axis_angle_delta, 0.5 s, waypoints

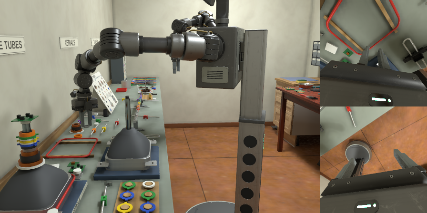R 397 -359 313, 0 -1 -100, 11 -99 1, 110. L 611 367 133, 0 0 -100, -52 -85 0, 25. Base. Camera -183 1446 516, 35 -91 -23, -93 -36 -2

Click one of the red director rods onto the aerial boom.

right position: -0.1 -0.1 0.0; rotation: 0.66 -0.74 -0.11 0.1
left position: 0.0 -0.1 0.0; rotation: 0.92 0.31 -0.25 0.1
base: -0.9 0.1 -16.5
